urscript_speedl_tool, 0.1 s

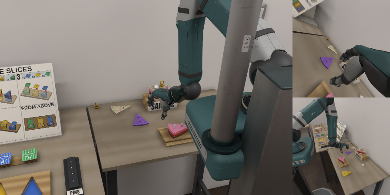R 58 686 1046, -15 97 22, -57 -26 78, 70, tips 15 4 124, 21 89 125, 4 90 126. Base. Camera 785, 1 51 86, 100 -2 0

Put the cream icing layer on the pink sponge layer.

speedl(in_tool([0.062, 0.206, 0.057, -0.19, 0.04, -0.09]), a=5)
rq_move(67)
set_thumb([0.000, 0.000, 0.000])
set_index([0.000, 0.000, 0.000])
set_middle([0.000, 0.000, 0.000])
set_base([0.000, 0.000, 0.00])
